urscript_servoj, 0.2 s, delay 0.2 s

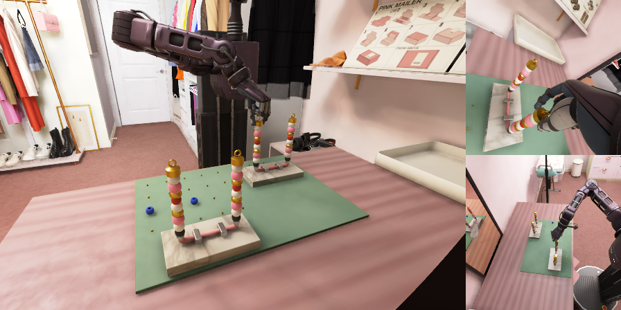R joints 117 55 -118 123 87 -42 20, 450 -110 197, 0 0 -100, 66 75 0, 3, tips 2 30 105, 23 52 105, 6 38 63, -8 34 55, -18 33 49. Torso joints 661. Base. Camera 993 -434 370, -83 38 -41, 41 91 1
servoj([2.0362, 0.9685, -2.0635, 2.1390, 1.5225, -0.7308, 0.3463])
rq_move(246)
set_thumb([0.002, 0.030, 0.105])
set_index([0.023, 0.052, 0.105])
set_middle([0.006, 0.038, 0.063])
set_ring([-0.008, 0.034, 0.055])
set_little([-0.018, 0.033, 0.049])
set_torso([0.661])
set_base([0.000, 0.000, 0.0000])

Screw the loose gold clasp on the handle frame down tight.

servoj([2.0359, 0.9677, -2.0638, 2.1393, 1.5215, -0.7305, 0.3475])
rq_move(255)
set_thumb([0.015, 0.037, 0.102])
set_index([0.015, 0.048, 0.103])
set_ring([-0.008, 0.034, 0.056])
set_base([0.000, 0.000, 0.0002])
